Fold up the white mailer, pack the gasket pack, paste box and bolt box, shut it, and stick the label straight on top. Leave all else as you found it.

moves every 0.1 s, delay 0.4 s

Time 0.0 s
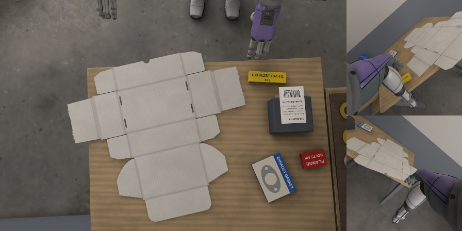C583 R460775373500600500493500400096t515488623i521606624m504606625r487607622e443678450 L564776344500600500507500600096t515512623i521394624m504394625r487393622e640742376

hold
B500499500
B501496501
B502492502
B503488503
B504484503
B505480504
B506476504
B507473505
B507471506
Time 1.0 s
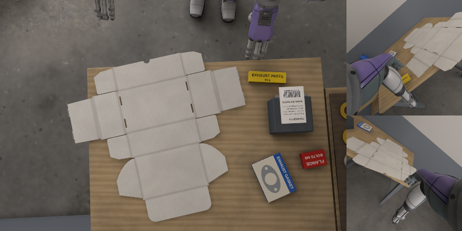C583 R457775372500600500494500400096t515488623i521606624m504606625r487607622e439678448 L561776343500600500506500600096t515512623i521394624m504394625r487393622e636742376

B508468507
B509465507
B509463508
B509462508
B510462508
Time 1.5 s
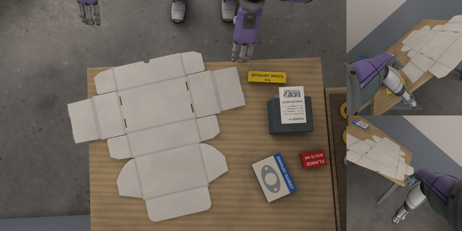C583 R445775367500600500496500400096t515488623i521606624m504606625r487607622e425678443 L549776340500600500504500600096t515512623i521394624m504394625r487393622e623742375

B510461508
B510461508
B510461508
B510461508
B509462508
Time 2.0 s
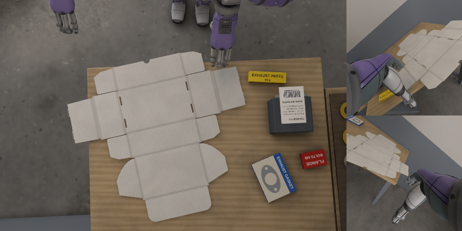C583 R428775360500600500498500400096t515488623i521606624m504606625r487607622e405678436 L533776337500600500501500600096t515512623i521394624m504394625r487393622e605742373

B509464507
B509465507
B508468506
B507471506
B507473506
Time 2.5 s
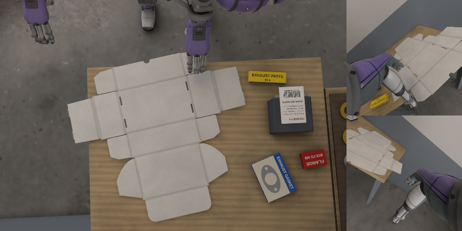C583 R410775352500600500501500400096t515488623i521606624m504606625r487607622e385678427 L516776332500600500498500600096t515512623i521394624m504394625r487393622e587742370

B506477505
B505480504
B504484503
B503487503
B502492502
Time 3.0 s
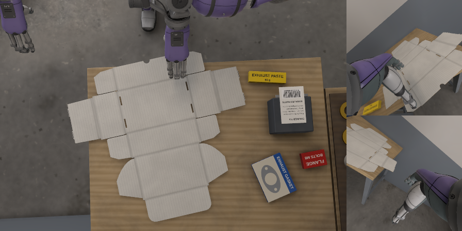C583 R397775346500600500504500400096t515488623i521606624m504606625r487607622e371678421 L502776328500600500496500600096t515512623i521394624m504394625r487393622e574742368

B501496501
hold
hold
hold
hold
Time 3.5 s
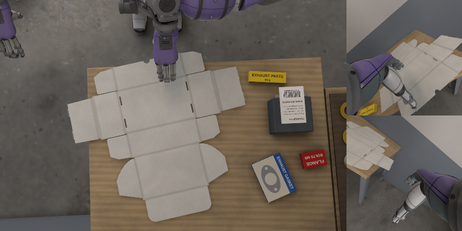C583 R391775343500600500505500400096t515488623i521606624m504606625r487607622e365678418 L497776326500600500495500600096t515512623i521394624m504394625r487393622e569742367

hold
Lt500504499i500495498m500498499
Lt497512494i500487493m500491495r500495497
Lt501519489i500481488m500485491r500486492
Lt501519486i500482486m500484488r500483489
Lt503514489i500487489m500485488r500483487
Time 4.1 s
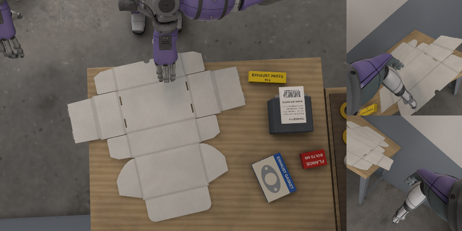C583 R391775343500600500505500400096t515488623i521606624m504606625r487607622e365678418 L497776326500600500495500600096t515513623i521393624m504393625r487393622e569742367

Lt499507493i500493492
Lt497503497m500494495r500493494
Lm500497498
Lt500500499
R499500498 Lr500499499
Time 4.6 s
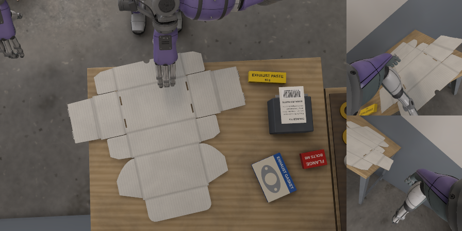C583 R391775343500600500505500400096t515488623i521606624m504606625r487607622e365678418 L497776326500600500495500600096t516536608i521371609m504372610r487373607e569742367

R497500495499501500500
R494499490497502500500e493512503 Lt501500500
R491499486496503500500e489519506
R489499482495504500500e488524505
R486500478494505500500e487529503
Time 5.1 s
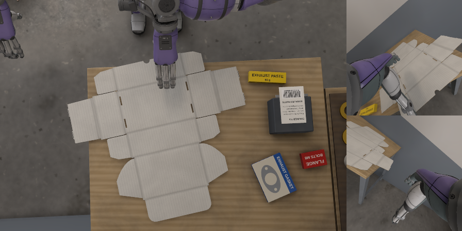C583 R390775342500600500504500400096t515488623i521606624m504606625r487607622e365678418 L497776326500600500495500600096t515536606i521371607m504370608r487369605e569742367

R485500474494506499500e486534502
R485501472494507499500e487540499
R486503470494507498500e488545498
R488505468495508497500e490552494
R491508468497508496500e494552489
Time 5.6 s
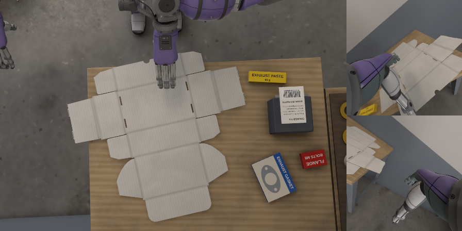C583 R384775331500600490496490401096t515488623i521606624m504606625r487607622e358691420 L497776326500600500495500600096t515536606i521371607m504370608r487369604e569741367

R497511468499507495500
R503512466500505494500e504555477
R511513466501504493500e509553474
R520514466503502493500e515550467
R529515467505500492500e521547463
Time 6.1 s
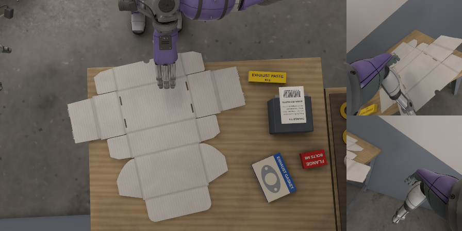C583 R379778315505599484482485403096t515488623i521606624m504606625r487607622e354717415 L497776326500600500495500600096t515536606i521371607m504370608r487369604e569742367

R538511467505497491500e526541460
R545509470506494491500e530535460
R552507473507492491500e534530458
R557502476507490492500e536522459
R561499480507489492500e538517461
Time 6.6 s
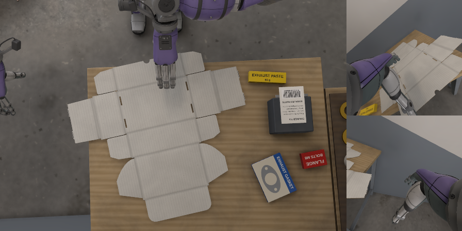C583 R392785298519598491479495402096t515488623i521606624m504606625r487607622e363743398 L497776326500600500495500600096t515536606i521371607m504370608r487369604e569741367

R560495484506488493500e538511464
R556492488505487494500e536507469
R554490492504487494500e534503472
R549490495504488495500e530500476
R542490497503490497500e526498480
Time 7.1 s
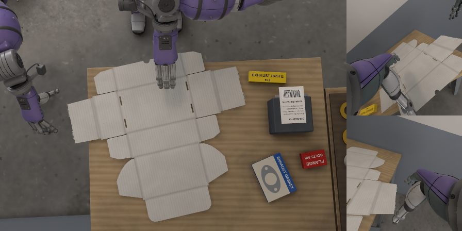C583 R422786287534594509497510401096t515488623i521606624m504606625r487607622e383754377 L497776326500600500495500600096t515536606i521371607m504370608r487369604e569742367

R533491499503492498500e522498485
R525492500502494498500
R515496500501496498500
R507498500
hold
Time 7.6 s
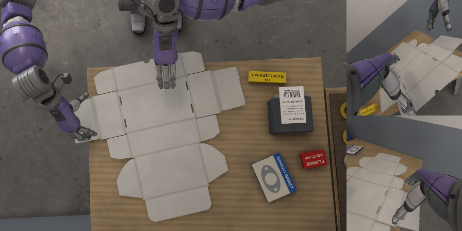C583 R446780285537590523519517403096t515488623i521606624m504606625r487607622e398754365 L497776326500600500495500600096t515536606i521371607m504370608r487369604e569742367

R500500500500500500500
hold
hold
R500512499 L506501494500505500500
R501529496 L515502484500513500500
R502542493 L523503477500518500500
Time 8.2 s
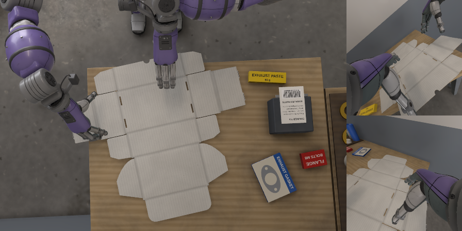C583 R450779285538589525523517404096t515488623i521606624m504606625r487607622e401753363 L497776326500600500495500600096t515536606i521371607m504370608r487369604e569742367

R503545491 L525503476500520500500
R502534493500500501500 L524503478500520501500
R501516496 L524503479500519501500
R500503499 L525503480499519500500
L525503481499520500500
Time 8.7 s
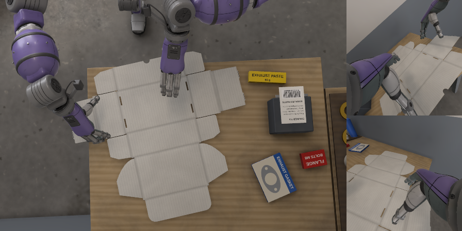C583 R451794283538589525523518404096t515488623i521606624m504606625r487607622e404757364 L505777318501600501518499598096t515536606i521371607m504370608r487369604e578739373

L526503481499520500500
L526503482499519500500
L525504483498519499500
L523505484496519498500
L517506485493517496500
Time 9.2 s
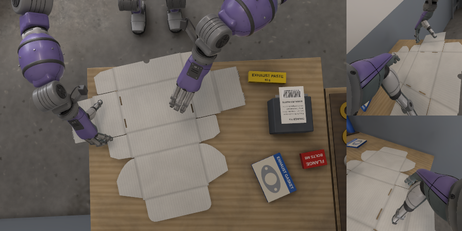C583 R451798282537589525523518404096t515488623i521606624m504606625r487607622e406758364 L518779308500600500551500586096t515536606i521371607m504370608r487369604e585736379

L511507486489515495500
L505508488487513494500
L502509490485511494500e503502504
L500509491484510494500
L500509491483509493500
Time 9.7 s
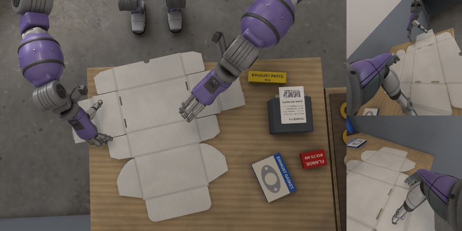C583 R451798282537589525523518404096t515488623i521606624m504606625r487607622e406758364 L528781299504599490576504565096t515536606i521371607m504370608r487369604e586737380

L499510491484509493500
L500511492484510494500
L500511492484510494500
L501512492484509494500
L501513492484509494500
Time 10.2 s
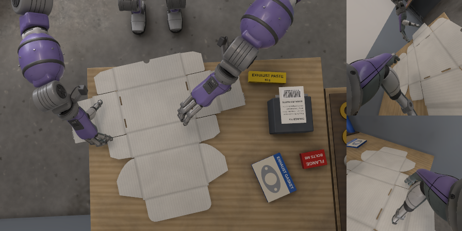C583 R451798282537589525523518404096t515488623i521606624m504606625r487607622e406758364 L529786293511592461587510548096t515536606i521371607m504370608r487369604e587739382

L501516492484509494500
L502525490487508495500
L502537488492505497500
L502534490496502499500
L501519495
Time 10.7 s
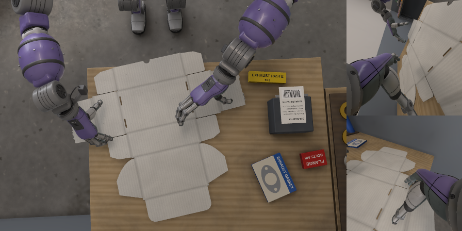C583 R451798282537589525523518404096t515488623i521606624m504606625r487607622e406758364 L529792287511575435595511529096t515536606i521371607m504370608r487369604e587744385

L501507498499500499500
L500502500
L500501500500500500500
hold
hold
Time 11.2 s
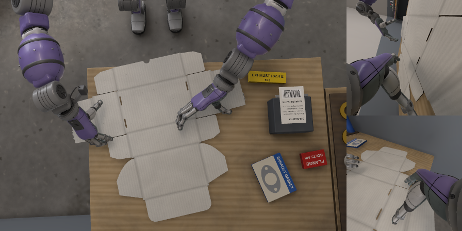C583 R451798282537589525523518404096t515488623i521606624m504606625r487607622e406758364 L530804283510569428597510523096t515536606i521371607m504370608r487369604e583748383

R500502500 L500501500
R500511499 L500511500
R500521499 L499521500
R500521499 L499521499
R499515501 L500514500e496503497
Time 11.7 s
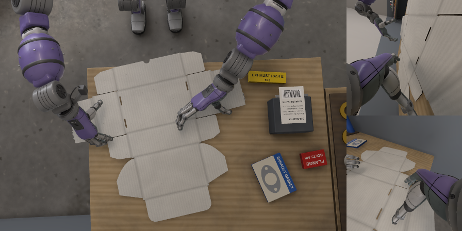C583 R451798282537589525523518404096t515488623i521606624m504606625r487607622e406758364 L530804283510569428597510523096t515536606i521371607m504370608r487369604e583749383

R499507504 L500507504e500498499
R498505509501501499500 L499503508e504497502
R496502513506503495500 L496501509501502500500
R493500518510506492500 L494501510501503501500t503500500
R492499520512508490500m499496501r499497501 L493500511501504501500t504500500
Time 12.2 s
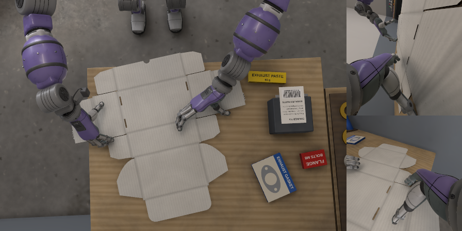C583 R451805282537590524523516404096t515488623i521606624m505607625r488608621e407761365 L530812284510569428597510523096t513536606i521371607m504370608r487369604e581751382

R491498520512509489500m499497501 L494501512501504501500t504500500
R491498520513509488500m499499500r497494502 L493501511501504501500t505500500
R491498520513509488500 L493500511500504500500
R491499519513509488500m500501500r496493502 L494500511501504500500t506500501
R490499519513508489500 L494501511501504501500
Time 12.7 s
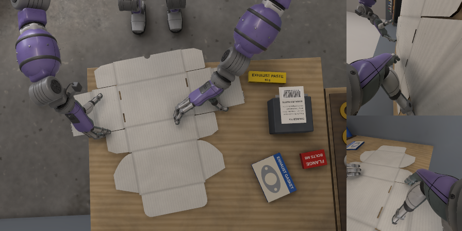C583 R448803290552580529515525404096t515488623i521606624m504606625r490611620e401764371 L527812289506570429598510518096t513537606i521371607m504370608r487369604e583750384

R490499519513508489500r495494502 L494501511501504501500
R490499519513508489500 L493501511501504501500
R490499519512508489500r495497502 L493501511501504501500t506500500
R491500517511508490500r495499501 L494501510501503501500
R494501512509505493500 L496501506
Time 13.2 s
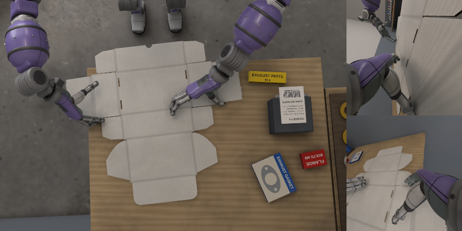C583 R444800299572561534508541409096t515488623i521606624m504607625r489605622e395768378 L524812294501571429599510511096t514537606i521371607m504370608r487369604e585750386

R497502506505502497500r495502500 L498501503t506499500
R499502503503501499500r495502499
Rr495503499 L499501501500500501500
Rr495504499 Lt506499501
R499503501r495504499
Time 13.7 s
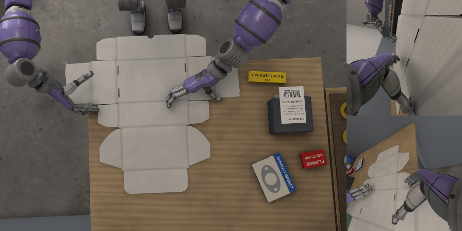C583 R441799305583546533505551414096t515488623i521606624m504607626r488603623e391771385 L522812298498572430599509506096t515537606i521371607m504370608r487369604e585750387

Rr495504499
R499502500502500500500r495505499 L498500501
R498496496505501498500 L494493509
R496490491508503495500r495506498 L488486519
R494490488510504492500r496506498 L481486529500500500500
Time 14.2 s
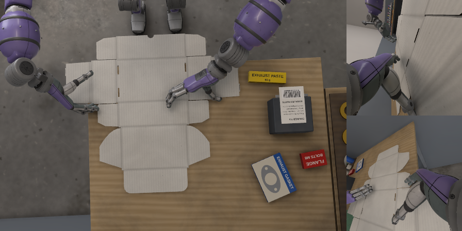C583 R441799305583545532505552415096t515488623i521606624m504607626r488604623e391771385 L522812298497572430599509506096t515536606i521371607m504370608r487369604e586750388

R493494490512505490500r501501499 L476493537501501499500t497500500
R493498491513506489500r504498500 L475499542501500498500t495501500
R492500491513506489500r504497501 L475500542
R492501491513506489500 L474500542500500498500
R492501491513506490500 L475499541
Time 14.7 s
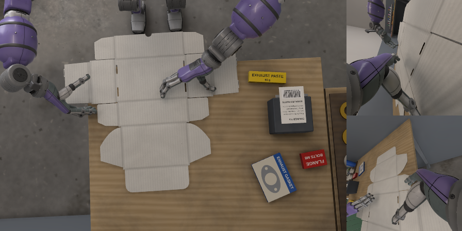C583 R439795301589531533507563422096t515488623i521606624m504607626r483610621e394768379 L514808310497572431600508505096t520536606i521371607m504370608r487369604e589751393

R491502491513506489500r501500500 L474500543500500498500
R492502492512506489500 L474500541500500498500
R494502494509504493500 L476507538
R498500497504502497500 L480516533501501499500
L488520522
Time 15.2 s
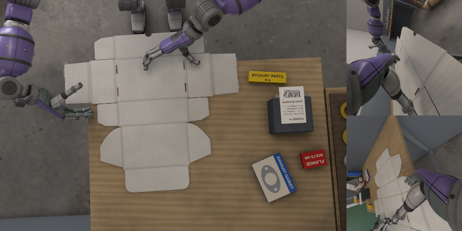C583 R435794296596505528514577438096t515488623i521606624m504607626r487607622e398763372 L501808332500573431600505505096t515537606i521371607m504370608r487369604e587763405

L495518508
L499517501t499500500
R500501500 L500516499500500500500
R511501501500499499500 L500511499
R526502501500498498500 Lt501499500
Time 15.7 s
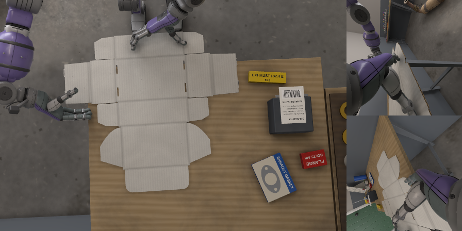C583 R434794294597496524517581444096t515488623i521606624m504607626r488607622e400761369 L493814346501573432600503505096t514537606i521371607m504370608r487369604e582772412

R537502501500498497500
R540502501500498497500 Lt502499500
R540502501500498497500 L500501500t504499500
R539502501501497497500 L500500500
R528501501501498497500 L500488496t504500501
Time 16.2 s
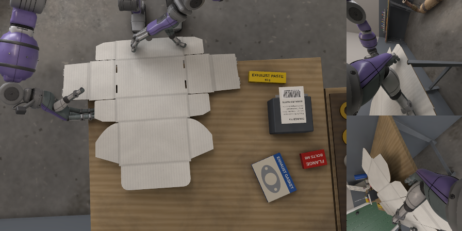C583 R443794295596494526520581444096t515488623i521606624m504607626r488607622e403764369 L493819345501573432600503505096t512537606i521371607m504370608r487369604e581773413

R512501500 L501471490t503500501
Rr499501500 L501468476t501500500
L501478463t499500500
L501488454
L502491453
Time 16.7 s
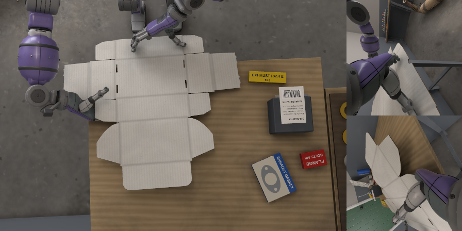C583 R458795296595489529525580446096t515488623i521606624m504607626r488606622e410768369 L493814344501573432600503505096t517536606i521371607m504370608r487369604e582772411

R500500500r499502499 L502501458
L501516467
Rr498502499 L501523479
Rr498503499 L501522492
L501517499
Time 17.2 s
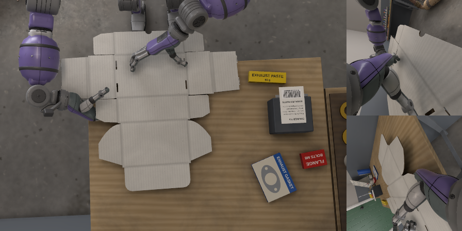C583 R458795295595489529526580446096t515488623i521606624m504607626r488606622e410768369 L494807322501573432600503505096t516536606i521370607m504370608r487369604e579766395

Ri501496502 L501515499i503502502
Ri501494502 Lt506499502i504502503
Ri501493503r498504499 Lt507499502
Ri502491503 L502511499t509499503i505503504
Ri502491504r497504498 Lt510499503i506504504
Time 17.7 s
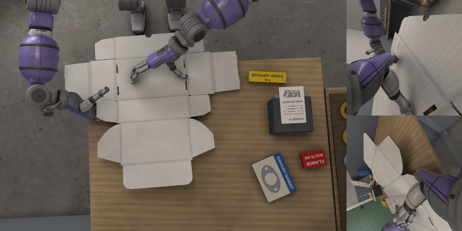C583 R458795296595489529525580446096t515488623i520611622m504607626r488606622e410767369 L493813317501572431600503505096t510537605i517369605m504370608r487369604e576768393

R501500499499500500500i502490504 Lt511499503i506505504
R501500500495498499500i502490504 Li507505504
R501500501488496498500i502489504r497505498 Lt511498503i508506504
R502500502484495497500i501489504 Lt511498503
R503500502482495497500r499506498 Lt511498503i509506505
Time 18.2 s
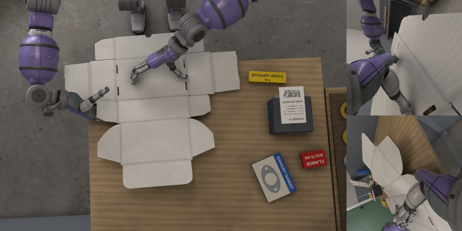C583 R458795296595490529525580445096t515488623i521610623m504607626r488605622e410768369 L493813317502572431600503505096t511537605i517368605m504370608r487369604e576768393

R503500504482495497500i501491503 Lt512497503i509507505
R503499506481496497500r500505499 Lt512497503i510507505
R503498508481497497500e495510513 Li510507505
R503498510481498498500i502493502r501500501 Lt512497503
R501498511481499499500i503495502r501496501 Lt511496503i508508505
